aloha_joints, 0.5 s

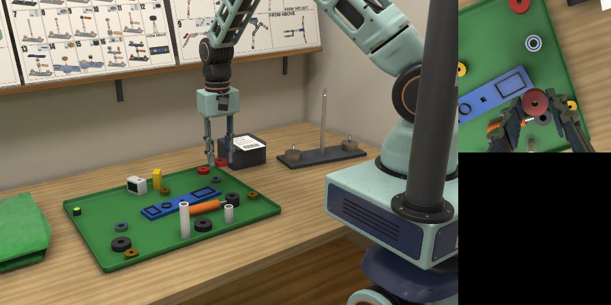R joints -32 41 -23 99 21 44 5, 525 133 115, 0 0 -100, -11 -99 0, 37. Torso joints 438. Base. Camera -451 705 568, 79 -49 -36, -53 -85 -2
[-0.555, 0.714, -0.393, 1.728, 0.368, 0.771, 0.089, 0.27, 0.438, 0.000, 0.000, 0.000]

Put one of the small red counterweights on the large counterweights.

[-0.333, 0.671, -0.406, 1.742, 0.344, 0.799, -0.099, 0.20, 0.438, 0.000, 0.000, 0.000]
